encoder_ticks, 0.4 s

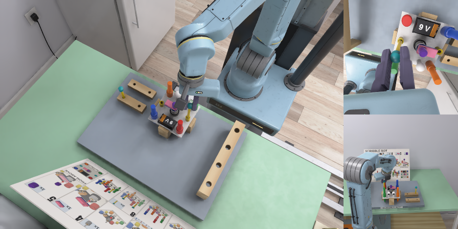R joints 5 -5 -18 120 1 60 107, 408 -99 187, 32 14 -94, 43 -90 1, 14. Torso joints 352. Camera 713 26 852, -35 -20 -91, -51 86 1
2102,1990,1846,3415,2057,2735,3263,14,352

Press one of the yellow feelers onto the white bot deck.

2104,2001,1844,3444,2086,2691,3254,0,352
